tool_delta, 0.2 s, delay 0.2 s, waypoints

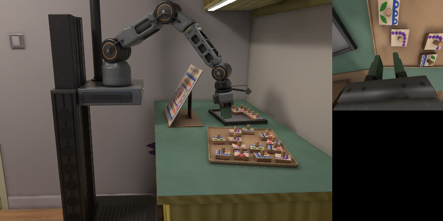R 259 320 1204, 14 99 1, 3 0 -100, 28. Base. Camera 406, 0 24 97, 100 0 0

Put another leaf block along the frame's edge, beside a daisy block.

R458593496499495502500 B500500500
